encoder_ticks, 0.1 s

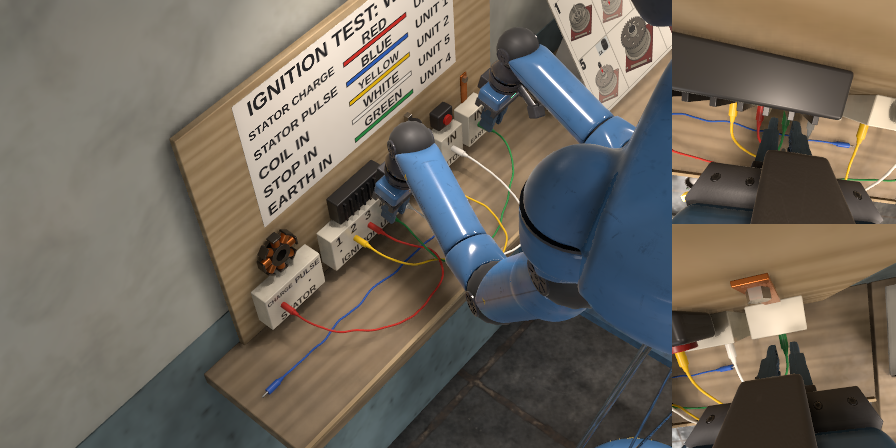R joints 11 20 88 3 -92 -10, 608 -306 964, 28 0 -96, -1 -100 0, 18. L joints -26 27 76 -7 -89 25, 609 -8 963, 28 0 -96, 1 -100 0, 18. Torso joints 780. Base. Camera -299 869 2397, 51 -41 -75, -73 -67 -12
2171,2277,3047,2080,1001,1939,18,1757,2360,2917,1970,1033,2335,18,780,0,0,2048

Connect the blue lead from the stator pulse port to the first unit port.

2161,2270,3091,2071,960,1997,18,1772,2338,2985,1961,982,2364,18,780,0,0,2048
